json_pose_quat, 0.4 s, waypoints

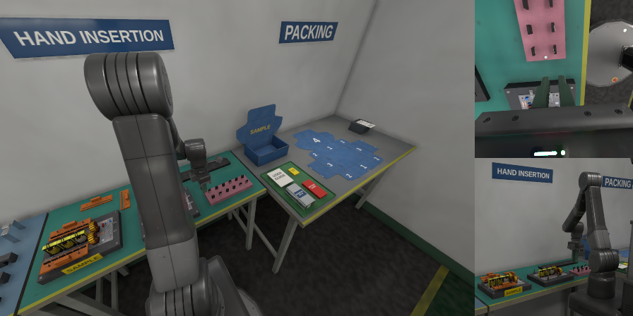R 428 -185 112, 0 0 -100, -100 1 0, 14. Base. Camera -96 -46 701, 67 -41 -62, -52 -85 0
{"arm": {"position": [0.428, -0.185, 0.112], "rotation": [0.002, -0.705, 0.709, 0.001], "gripper": 0.014}, "base": [0.000, 0.000, 0.000]}

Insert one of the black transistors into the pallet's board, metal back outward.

{"arm": {"position": [0.422, -0.223, 0.072], "rotation": [-0.001, -0.705, 0.709, -0.002]}}
